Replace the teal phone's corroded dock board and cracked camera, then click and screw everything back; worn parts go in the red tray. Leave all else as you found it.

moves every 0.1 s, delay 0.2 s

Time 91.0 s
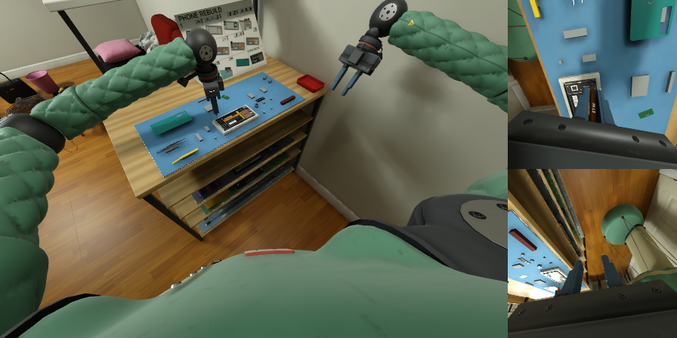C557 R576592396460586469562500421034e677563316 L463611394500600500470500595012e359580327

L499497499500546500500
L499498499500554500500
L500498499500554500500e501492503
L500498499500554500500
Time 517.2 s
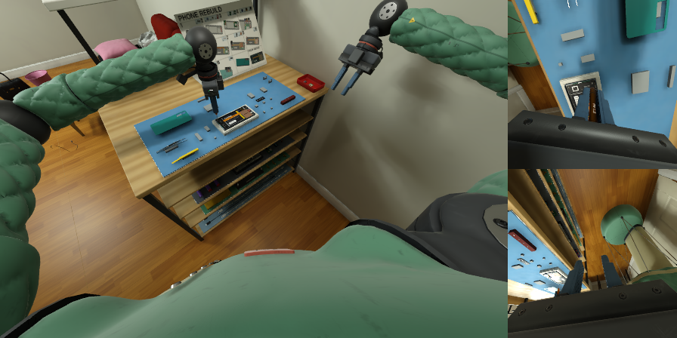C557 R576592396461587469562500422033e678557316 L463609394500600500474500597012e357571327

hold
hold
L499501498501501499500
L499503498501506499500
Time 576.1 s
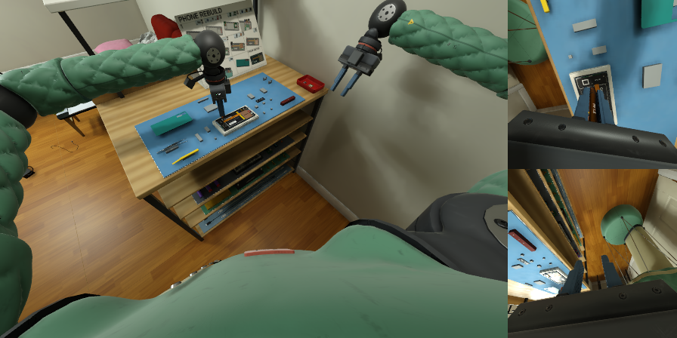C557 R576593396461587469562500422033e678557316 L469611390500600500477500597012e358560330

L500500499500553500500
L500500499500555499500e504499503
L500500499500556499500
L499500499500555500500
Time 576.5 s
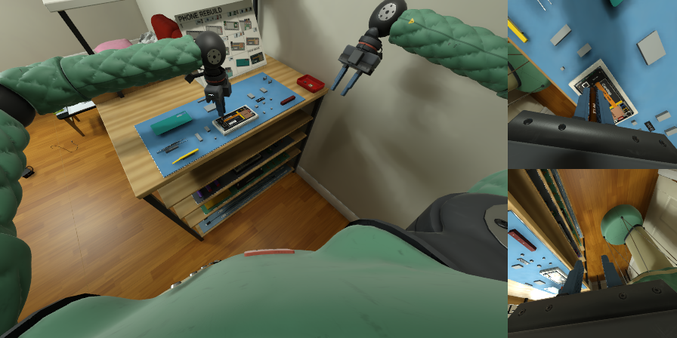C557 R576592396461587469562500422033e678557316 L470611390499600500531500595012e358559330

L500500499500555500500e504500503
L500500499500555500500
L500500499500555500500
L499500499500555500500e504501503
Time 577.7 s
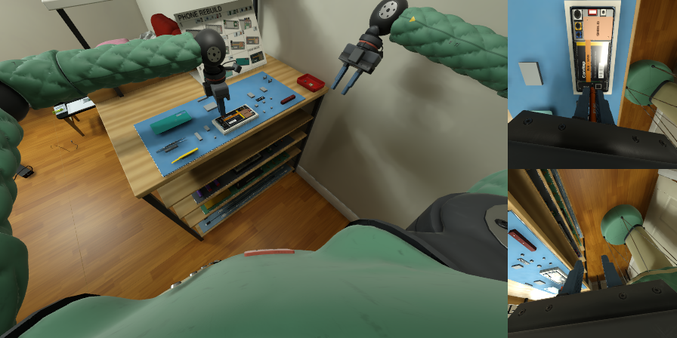C557 R576591396461587469562500422033e678557316 L470610390499600500533500406012e358555330

L499499499500554500500e504499503
L499499499500556500500
L500500499500555500500
L500500498500555500500e504503503
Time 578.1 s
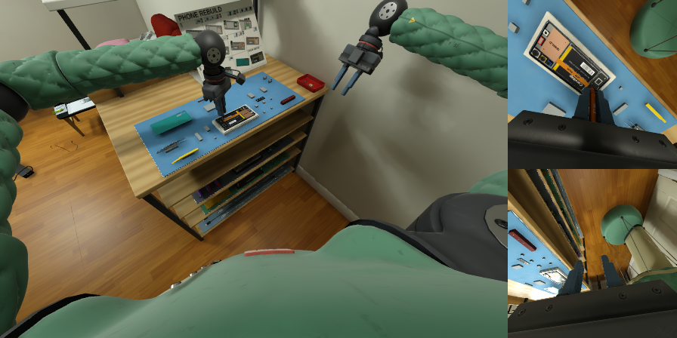C557 R576592396461587469562500422033e678557316 L470611390500600500452500412012e358554330

L499499498500556500500
L499499498500556500500e503501502
L499499499500556500500
L499499499500556500500e504500503
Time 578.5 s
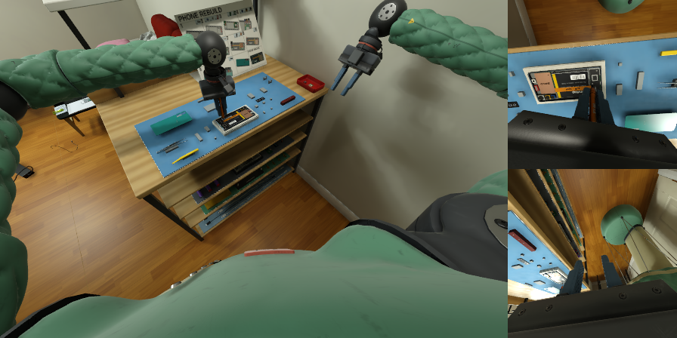C557 R576592396461587469562500422033e678557316 L470611390499600500403499476012e358554330

L500499499500555500500
L500499499500553500500
L500499499500540499500e503502502
L499499499500524499500
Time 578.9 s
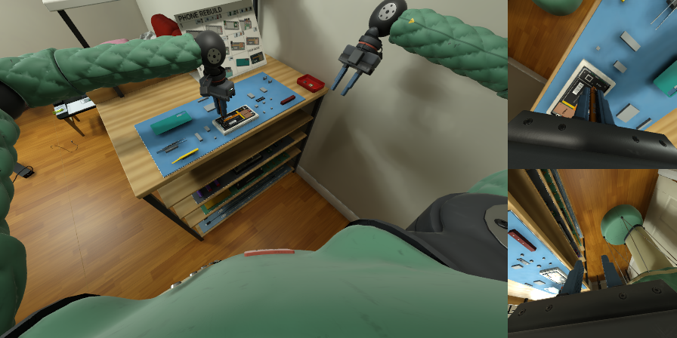C557 R576592396461587469562499422033e678557316 L470610390499600501416499555012e358553330

L499499498500510500500
L499500498
hold
L499499499500500500500
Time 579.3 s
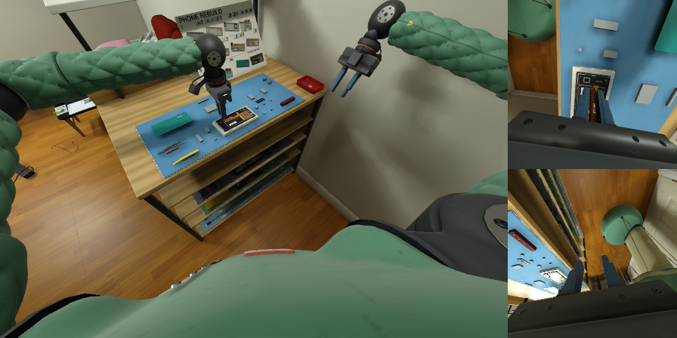C557 R576593396461587469562500422033e678557316 L470612390500600501446500584012e358554330

hold
L499499499500499500500
L499498499500496500500
L499497499500489500500
L499496499500472500500
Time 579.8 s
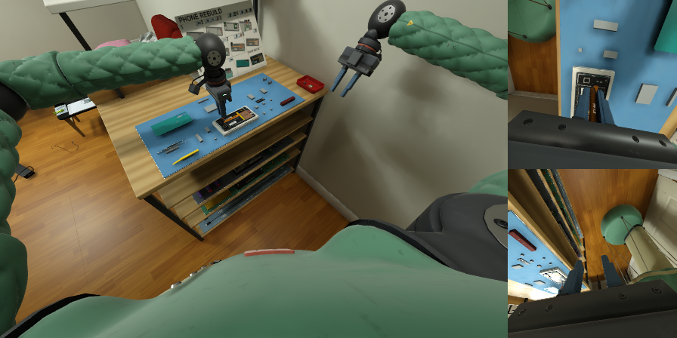C557 R576593396461587469562500422033e678557316 L470612390500600500445500584012e358554330

L500497498500455500500
L500498498500447500500e504502503
L500499499501445500500
L499498499501444500500
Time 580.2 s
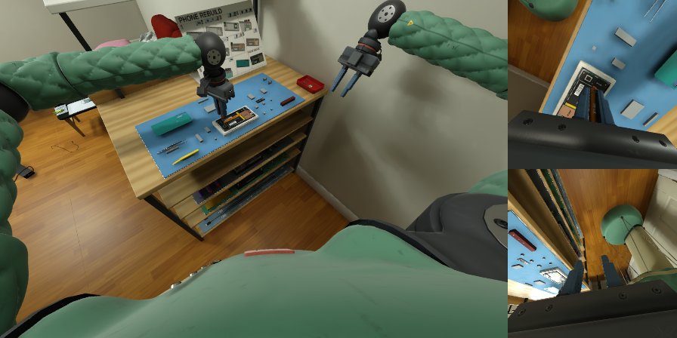C557 R576593396461587469562500422033e678557316 L470611390500600500412500548012e358555330

L499499499500445500500e504504503
L499498499500445500500
L500498499500444500500
L500499499500445500500e504504503
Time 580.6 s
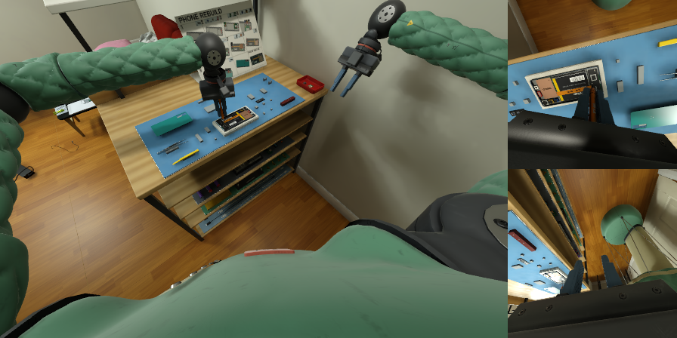C557 R576593396461587469562500422033e678557316 L470612390500600500406500467012e358555330

L500498499500445500500
L499498499500444500500
L499499499500446500500e504503503
L499499499500445500500
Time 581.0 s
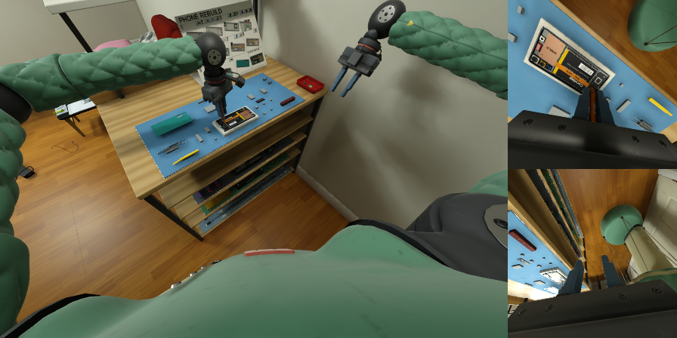C557 R576593396461587469562500422033e678557316 L470611390500600500461500408012e358556330

L500498499500445500500
L500498499500444500500
L499499498500444500500e503503502
L499499499500445500500
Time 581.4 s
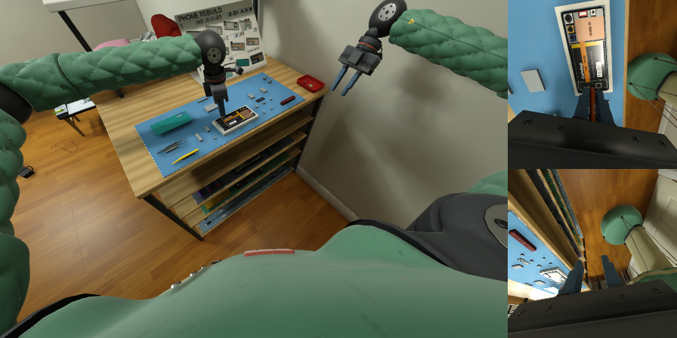C557 R576592396461587469562500422033e678557316 L470610390500600500541500409012e358556330

L499498499501445500500
L499499499500445500500
L500498499500445500500e503506502
L500499499500445500500
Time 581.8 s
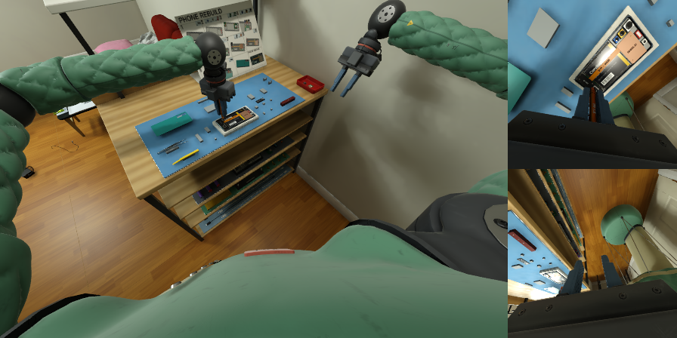C557 R576593396461587469562500422033e678557316 L470611390500600500595500469012e358558330

L499499498500444500500e503504502
L499499498500445500500
L499498499501446500500
L500498499501445500500e503505502
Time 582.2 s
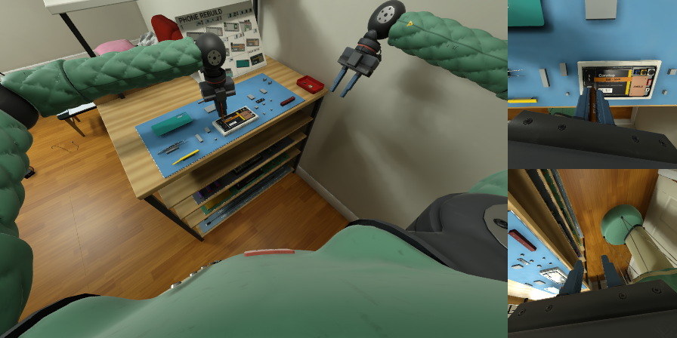C557 R576594396461587469562500422033e678557316 L470612390500600500587500550012e358560330

L499499498500444500500
L499498499500446500500e503505502
L499499499500449500500
L500498499501463500500
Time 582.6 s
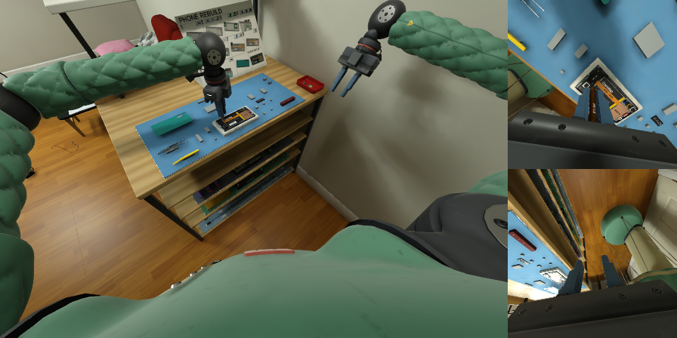C557 R576593396461587469562500422033e678557316 L470612390500600500523500597012e358561330

L500499499501481500500
L500498499500493500500
hold
hold
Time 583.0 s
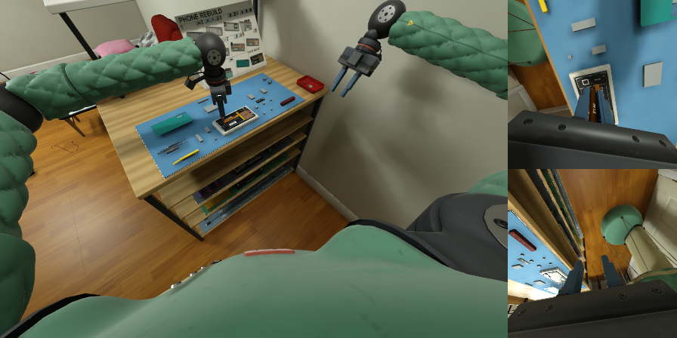C557 R576593396461587469562500422033e678557316 L470611390500600500478500597012e358563330

L499501499500501500500
L498502499500506500500
L499501499500525500500e502499502
L499500499501544500500
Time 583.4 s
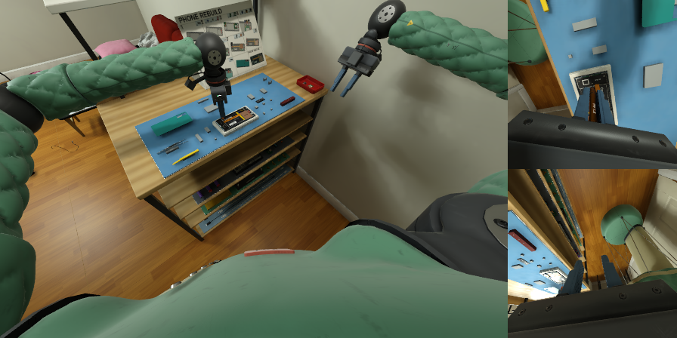C557 R576593396461587469562500422033e678557316 L470612390500600500478500598012e359563330

L499500499500553500500
L499500499500555500500e504498503
L499500499500555500500
L499500499500555500500
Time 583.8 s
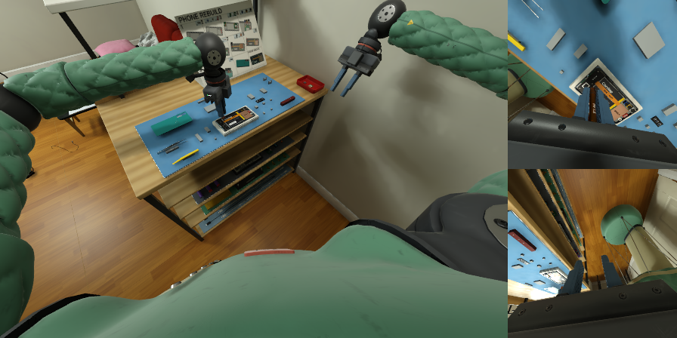C557 R576593396461587469562500422033e678557316 L470612390500600500542500591012e358562330

L499500499500556500500e504499503
L499500499500555500500
L499500498500555500500e504498503
L499500498500557500500
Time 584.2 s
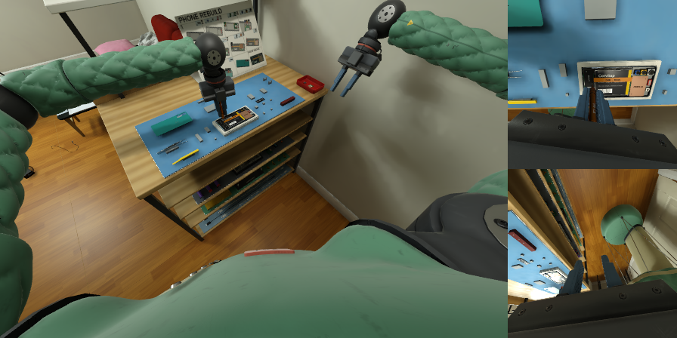C557 R576593396461587469562500422033e678557316 L470612390500600500595500531012e358560330

L499500498500556500500
L499500499500556500500e504499503
L499500499500554501500
L499500499500555501500
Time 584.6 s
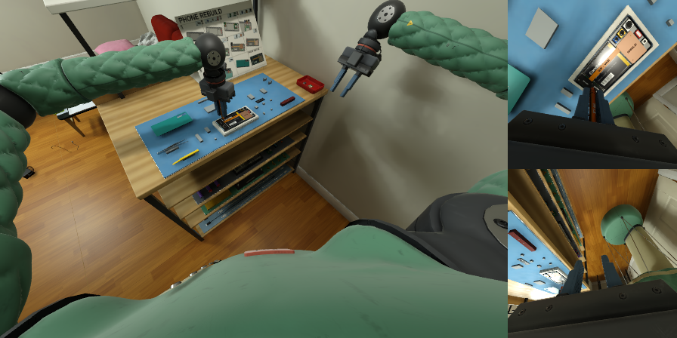C557 R576594396461587469562500422033e678557316 L470612390500600500587500450012e358559330

L499500498500555500500e504500503
L499500498500556500500
L499500498500555500500
L499500498500555501500e504500503
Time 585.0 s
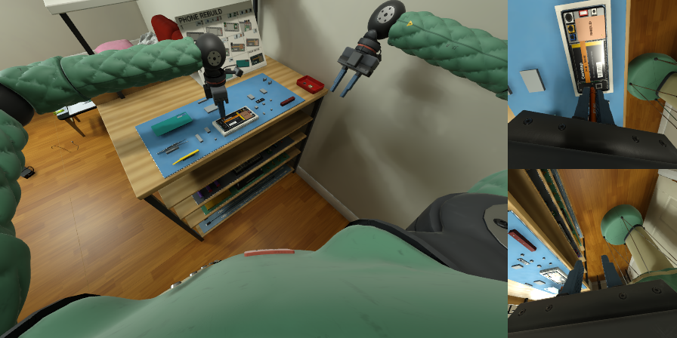C557 R576594396461587469562500422033e678557316 L470612390500600500521500402012e358558330

L499500498500554501500
L499500498500555500500e504499503
L499500499500555500500
L499500499500555500500e504500503
